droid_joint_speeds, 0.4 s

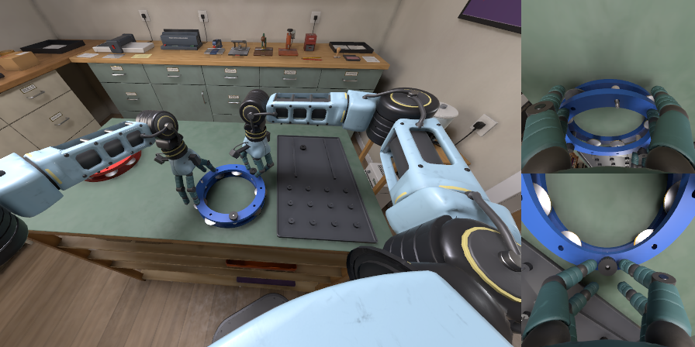R joints 97 47 -100 98 -86 84 -146, 492 -204 57, 0 0 -100, 96 28 0, 28, tips 19 -22 131, 19 22 131, -19 22 131, -19 -22 131. L joints 95 9 -103 64 -68 78 14, 517 -13 47, -13 -17 -98, 79 -61 0, 112, tips 19 66 131, 19 -66 131, -19 -66 131, -19 66 131. Torso joints 680. Base. Head -26 49. Camera 120 -35 497, 59 -29 -76, -44 -90 0

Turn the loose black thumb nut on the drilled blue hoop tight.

[-0.01, 0.01, 0.02, 0.01, -0.03, 0.00, -0.12, 0.75, 0.000, 0.000, 0.000, 0.000, 0.000, 0.000, 0.000, 0.000, 0.000, 0.000, 0.000, 0.000, 0.00, 0.00, 0.00, 0.00, 0.00, 0.00, 0.00, 0.00, 0.000, 0.000, 0.000, 0.000, 0.000, 0.000, 0.000, 0.000, 0.000, 0.000, -0.003, 0.002, 0.000, 0.000, 0.000, 0.000, 0.00, 0.00]
